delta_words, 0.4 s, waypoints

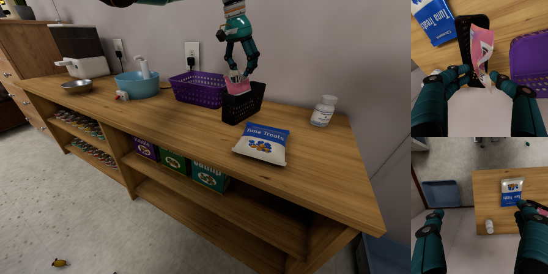R 307 -55 221, 0 100 0, -86 0 51, 126, tips 0 -75 146, 12 74 147, -12 74 147. L 121 110 561, 25 97 4, -63 13 76, 35, tips 0 27 145, 12 -25 147, -12 -25 147. Camera 276, 0 56 83, 100 0 0

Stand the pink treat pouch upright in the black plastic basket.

R right 0 tipaway 0 L left 5 up 48 near 16 tipaway 3 cw 3 open 1t500501500i500499500m500499500
